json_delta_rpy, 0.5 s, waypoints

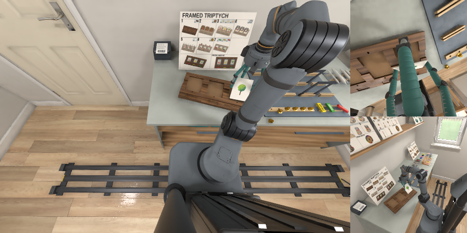R 475 -187 76, -2 -6 -100, 24 -97 6, 105. Base. Camera 4 171 565, 47 1 -89, 3 -100 0

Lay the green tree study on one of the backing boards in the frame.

{"arm": {"position": {"x": 0.1, "y": 2.7, "z": -10.6}, "rotation": {"roll": 1.5, "pitch": -0.2, "yaw": 0.0}, "grip": 0.80}, "base": {"forward": 0.0, "left": -0.2, "turn_left": 0.0}}
